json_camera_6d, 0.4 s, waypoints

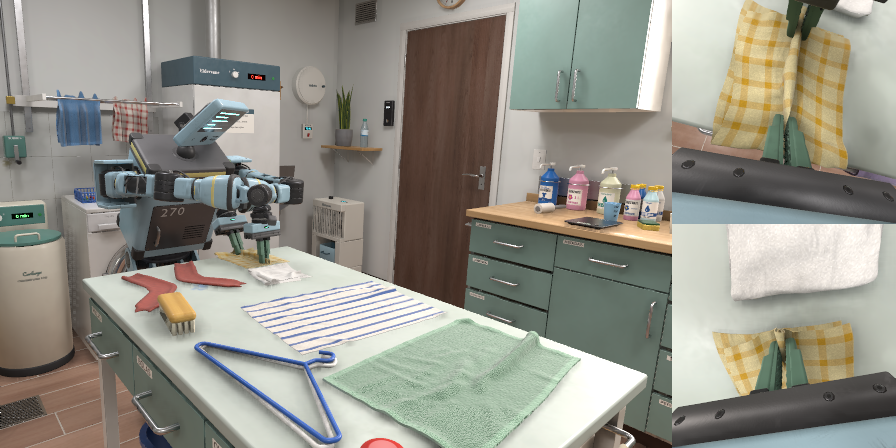R -232 114 1559, 5 99 11, -71 11 -70, 7. L -329 91 1649, 37 90 -23, -72 12 -69, 4. Base. Camera 1300, 3 -98 -20
{"right": {"position": [-0.232, 0.114, 1.559], "rotation": [0.703, 0.047, -0.710, -0.710, 0.114, -0.695], "gripper": 0.007}, "left": {"position": [-0.329, 0.091, 1.649], "rotation": [0.592, -0.416, -0.690, -0.716, 0.121, -0.687], "gripper": 0.004}, "base": [0.000, 0.000, 0.000]}

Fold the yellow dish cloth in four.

{"right": {"position": [-0.231, 0.111, 1.559], "rotation": [0.703, 0.052, -0.710, -0.710, 0.113, -0.695], "gripper": 0.006}, "left": {"position": [-0.329, 0.090, 1.649], "rotation": [0.594, -0.409, -0.693, -0.716, 0.123, -0.687], "gripper": 0.006}, "base": [0.000, 0.000, 0.000]}
